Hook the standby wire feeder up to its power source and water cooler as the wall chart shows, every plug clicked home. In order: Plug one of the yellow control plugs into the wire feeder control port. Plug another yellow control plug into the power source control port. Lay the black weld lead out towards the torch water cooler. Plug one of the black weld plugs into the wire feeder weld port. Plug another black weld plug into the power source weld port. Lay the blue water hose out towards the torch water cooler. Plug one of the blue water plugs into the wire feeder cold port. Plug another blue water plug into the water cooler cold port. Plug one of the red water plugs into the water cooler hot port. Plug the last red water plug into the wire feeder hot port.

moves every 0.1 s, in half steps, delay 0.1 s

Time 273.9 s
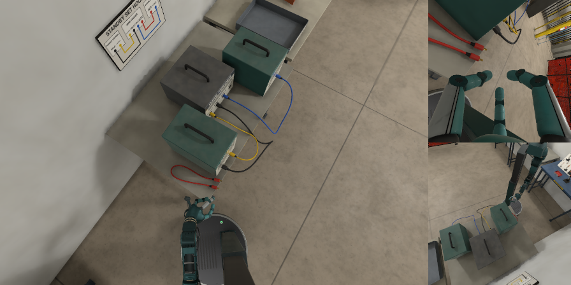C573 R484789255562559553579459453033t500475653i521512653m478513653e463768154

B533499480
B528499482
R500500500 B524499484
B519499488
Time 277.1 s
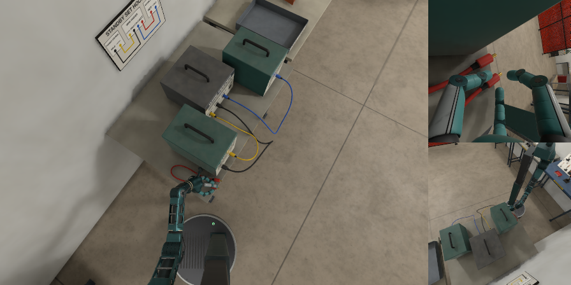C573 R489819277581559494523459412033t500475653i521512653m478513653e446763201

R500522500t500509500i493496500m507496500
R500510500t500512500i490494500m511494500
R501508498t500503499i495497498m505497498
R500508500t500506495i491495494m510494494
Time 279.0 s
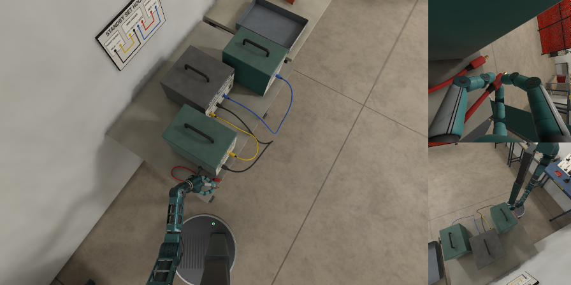C573 R489807277581559494523459412015t500482651i510506649m484509652e446748201

R500456500i499499500m509491494e500456500
R500460500m509491494e499456502
R500470500i499499499m509491494e500454504
Ri499498499m509491494
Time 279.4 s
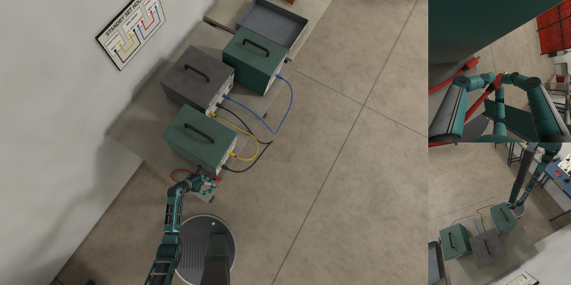C573 R489799277581559494523459412016t500482651i510506650m484509652e446738202

R500496500i498498499m510490494
Rt500510495i497497498m512489492
Rt500511494i495496497m513488491
Rt500512494i494496497m514488491
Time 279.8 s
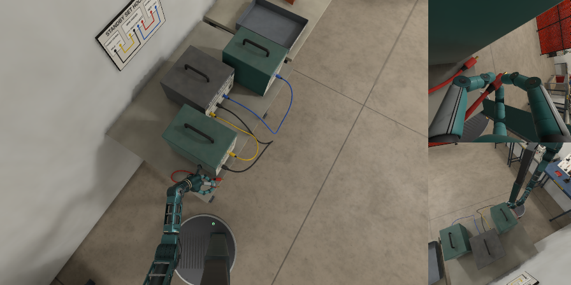C573 R489798277581559494523459412015t500482651i510506649m484509651e446737202

Ri495496498m514488491
Ri495496498m514487491
Ri496496498m514487491
Ri496496498m514487491
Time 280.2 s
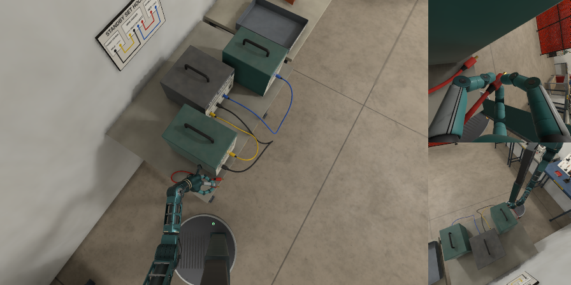C573 R489798277581559494523459412015t500482651i509505649m484509651e446737202

Ri496496498m514487491
Ri496496498m514487491
Ri497496497m514487490
Ri497497497m514486490
Ri497497498m514486490
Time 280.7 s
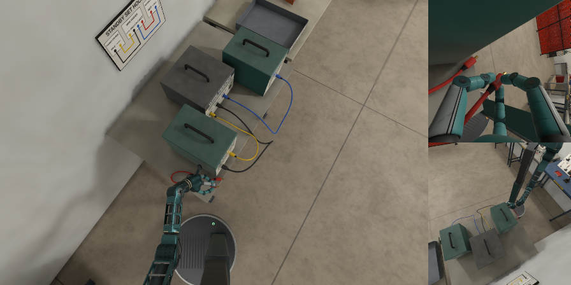C573 R489798277581559494523459412015t500482651i509505649m484509651e446737202

Rt499512494i497497498m514486490
Rt499512494i497497499m514486490
Rt499512494i497497499m514486490
Rt499512494i498497499m514486490
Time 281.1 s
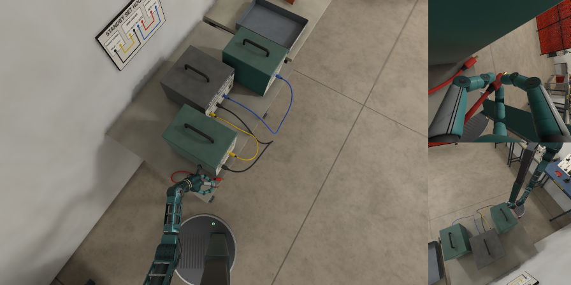C573 R489798277581559494523459412015t500483651i510505649m484509651e446737202

Rt499512494i498497499m514486490
Ri498497499m514486490
Rt499513494i498497499m514486490
Rt499513494i498497499m514486490
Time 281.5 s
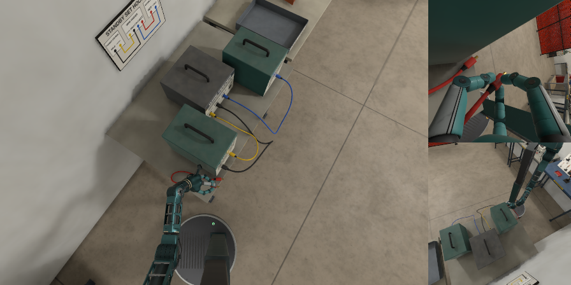C573 R489798277581559494523459412015t500483651i510506649m484509651e446737202

Rt499513494i498497499m514485490
Rt499513494i498497499m514485490
Rt499513494i498497499m514485490
Rt499512494i499497499m514485490
Rt499513494i499497499m514485490
Ri499497499m514485489
Rt499513494i499497499m514485489
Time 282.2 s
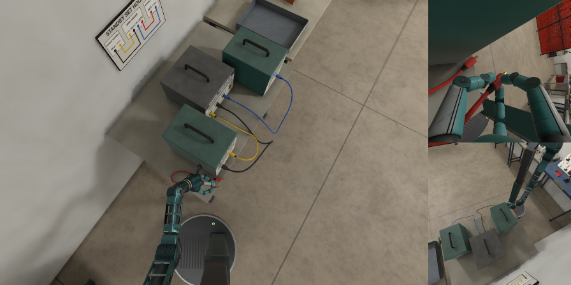C573 R489798277581559494523459412015t500483651i510506649m484509651e446737202

Rt499513493i499497499m514485489
Rt499512494i499498500m514485490
Rt499512494i499498500m513485490
Rt499512494i499498500m513485490
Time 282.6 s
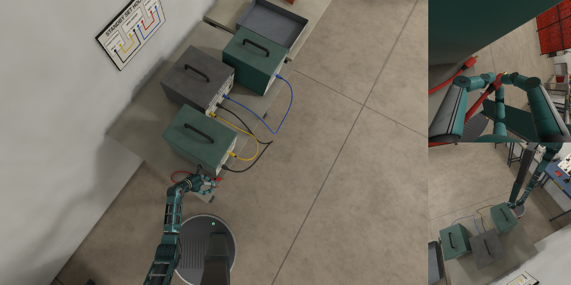C573 R489798277581559494523459412015t500483651i510506650m484509651e446737202

Rt499512494i499497499m514485489
Rt499512494i499497499m514485490
Rt499512494i499497499m514485490
R496490498500498500500t499512494i499497499m514485490
R483464493500490500500t499512494i499497499m514485490
R470438490500480500500t499512494i499497499m514485490
R460416486500474500500t499512494i500497500m514485490
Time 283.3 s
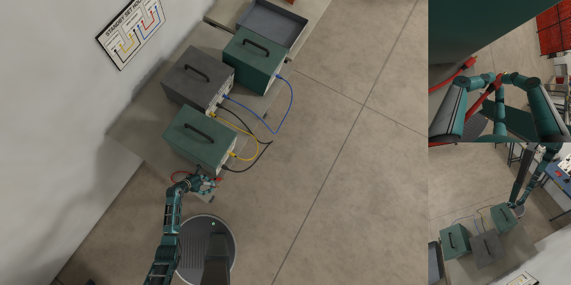C573 R487793277581559498528459413015t500482651i510506650m484509651e445740196

R455406488500470500500t499512494i500497500m514485490
R449402492500468500500t499513494i500497500m514485490
R445404497500468500500t499512494i499497499m514485490
R441406501501468498500t499512494i499496499m514485490
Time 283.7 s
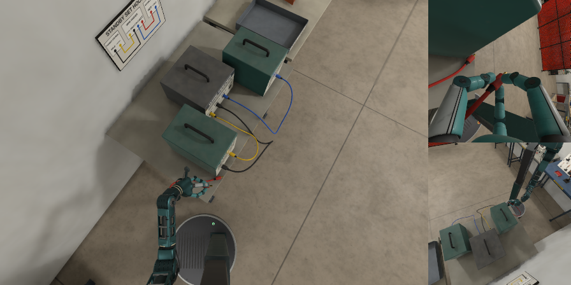C573 R477773275579559517546460421015t500482651i511506650m484509651e444742186

R439408507501466498500t499513494i499496499m514485490
R435410510501466498500t499513494i499496499m514485490
R434412512501466498500t499513494i499496499m514485490
R431414515501466498500t499513494i499496499m514485490
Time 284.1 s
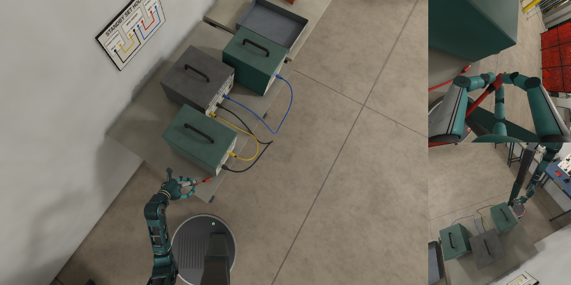C573 R464755277573558536564460434015t500482651i511506650m484509651e442742186

R428416516501464498500t499513494i499496499m513485490
R425420514502462496500t499514493i499496499m513485490
R423422513503462497500t499514493i499496499m513485490
R422426511505462498500t499513493i499496499m513485490
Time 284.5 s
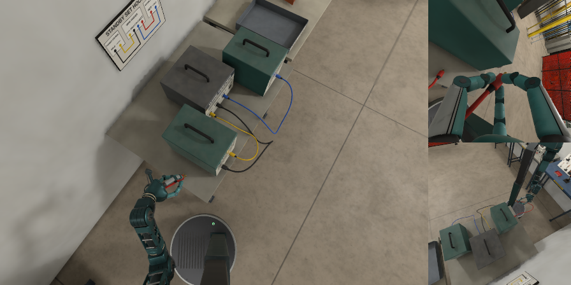C573 R447736280560555558580459455015t500482651i511506650m484509651e439741192

R423430509506462496500t499513493i499496499m514485490
R424438505506460496500t499513493i499496499m513485490
R422442505506460496500t499513494i499496499m514485490
R423444503506460496500t499513494i499496499m514485490
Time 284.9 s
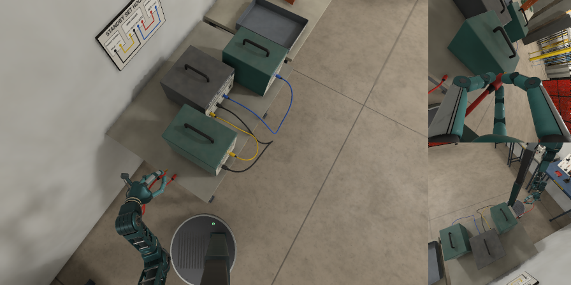C573 R432723282545551573587458475015t500483651i511506650m484509651e434738197

R423446503507460499500t499513494i499496499m514485490
R423450498507460499500t499514493i499496499m513485490
R424454495507462499500t499513494i499496499m513485490
R424458490507462499500t499513493i499496499m513485490
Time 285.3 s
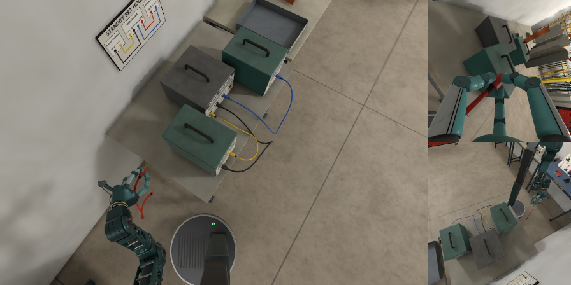C573 R415712282524546586590457498015t500482651i511506650m484509651e430735203

R423464487507460499500t499513493i499496499m513485490
R421468482509460499500t499513494i499496499m513485490
R420472478508460501500t499512494i499496499m513485490
R419474475508460501500t499512494i499496499m513485490
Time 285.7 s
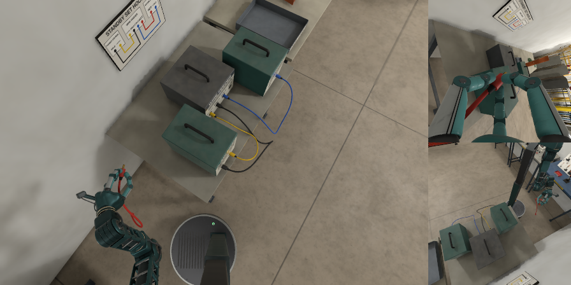C573 R398705279499540591587455521015t500483651i511506650m484509651e426733205

R420476473508460501500t499513494i499496499m513485490
R422480470507460503500t499513494i500496499m513485490
R420480469507460503500t499513494i500496499m513485490
R422482470507460503500t499513493i499496499m513485490
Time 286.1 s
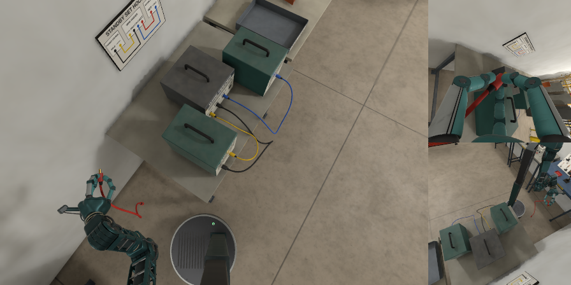C573 R379700272469534589577454544016t500483651i511506650m484509651e423732206

R425482471508464501500t499514493i499495499m513485490
R437486474508468501500t499512494i500496499m513486491
R452488480506476502500t499508496i502498500m509490494
R474494489t499508496i502498500m509490494
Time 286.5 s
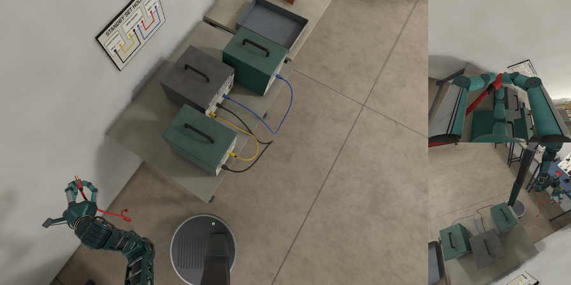C573 R366697267451529582567452557016t500483651i511506650m484509651e421731206

R492496499500496500500t499511495i501497500m510489493
R499500502t499513494i498495498m511488492
Rt499514493i496494497m513487491
Rt499514493i496494497m513487491
